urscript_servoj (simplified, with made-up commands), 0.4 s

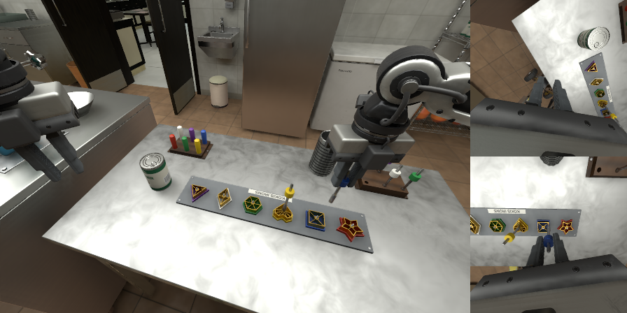R joints 88 54 -80 118 -87 98 -117, 384 -205 152, 0 0 -100, 2 -100 0, 18. L joints 131 73 -109 127 111 -99 90, 315 285 232, 0 0 -100, 59 -81 0, 20. Torso joints 255. Base. Head 3 43. Camera 123 4 450, 73 4 -68, 5 -100 0
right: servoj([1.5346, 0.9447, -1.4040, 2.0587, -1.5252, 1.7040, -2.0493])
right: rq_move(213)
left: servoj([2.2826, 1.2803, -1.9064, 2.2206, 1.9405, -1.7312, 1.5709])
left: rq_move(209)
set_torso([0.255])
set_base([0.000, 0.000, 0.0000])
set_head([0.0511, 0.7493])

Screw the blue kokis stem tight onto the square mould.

right: servoj([1.4916, 0.9043, -1.4026, 2.1188, -1.5611, 1.6870, -2.6349])
right: rq_move(254)
left: servoj([2.2842, 1.2795, -1.9051, 2.2201, 1.9421, -1.7324, 1.5712])
set_base([0.000, 0.000, 0.0001])
